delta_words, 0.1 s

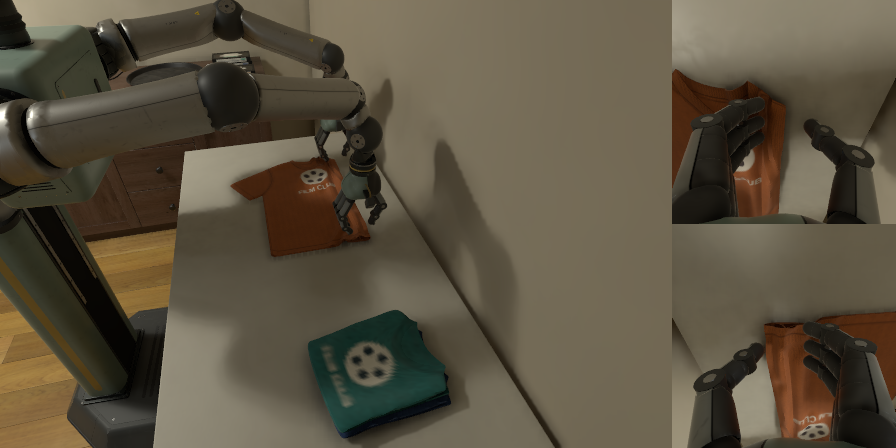R 53 609 743, -2 100 -1, -97 -2 -24, 46, tips 0 -33 145, 23 30 147, 0 31 146, -23 30 146. L -10 626 1115, -3 100 -1, 97 3 23, 45, tips 0 33 145, 23 -30 147, 0 -30 146, -23 -31 147. Base. Camera 666, -1 64 77, 100 1 0

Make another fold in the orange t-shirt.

R left 2 up 10 tipaway 0 close 1t500500500i500500500m500501500r500500500 L right 1 up 15 tipaway 0 open 1t500500500i500500500m500500499r500499500 B500500500
